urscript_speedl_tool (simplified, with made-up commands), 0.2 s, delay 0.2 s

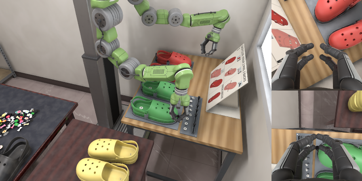R 195 789 681, -1 98 -20, -96 4 26, 0, tips 18 -7 146, 18 6 146, -18 13 147, -18 -12 147. L 479 748 1246, -29 94 -19, -67 -6 74, 16, tips 18 16 147, 18 -16 146, -18 -16 147, -18 16 147. Base. Camera 898, -2 66 75, 100 3 0

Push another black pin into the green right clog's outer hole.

right: speedl(in_tool([0.022, 0.064, -0.004, -0.13, -0.80, 0.11]), a=5)
right: rq_move(255)
right: set_thumb([0.000, 0.000, 0.000])
right: set_index([0.000, 0.000, 0.000])
right: set_middle([0.000, 0.000, 0.000])
right: set_ring([0.000, 0.000, 0.000])
left: speedl(in_tool([0.000, 0.000, 0.000, 0.00, 0.00, 0.00]), a=5)
left: rq_move(224)
left: set_thumb([0.000, 0.000, 0.000])
left: set_index([0.000, 0.000, 0.000])
left: set_middle([0.000, 0.000, 0.000])
left: set_ring([0.000, 0.000, 0.000])
set_base([0.000, 0.000, 0.00])
